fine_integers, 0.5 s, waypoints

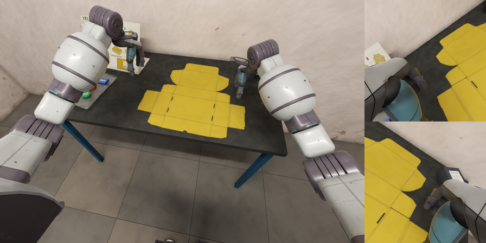R 794 -143 925, -22 1 -98, 98 -3 -22, 86, tips 22 3 154, 30 111 155, 6 107 154. L 755 370 1011, -17 0 -99, -98 3 17, 76, tips 22 -10 153, 30 -106 155, 6 -107 154. Base. Head 11 54. Camera 125 15 1519, 57 12 -81, 20 -98 0
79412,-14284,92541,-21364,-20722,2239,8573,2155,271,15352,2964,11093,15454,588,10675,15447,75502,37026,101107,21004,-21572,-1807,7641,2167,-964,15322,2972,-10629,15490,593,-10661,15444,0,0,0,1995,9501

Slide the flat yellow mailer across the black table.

80699,-15158,84924,-21201,-20556,2459,5940,2153,1538,15349,2960,9814,15465,590,9653,15451,81635,31989,93771,21015,-21617,-1804,5989,2168,-1718,15320,2971,-9712,15486,596,-9771,15400,78,-48,-3,1993,9506
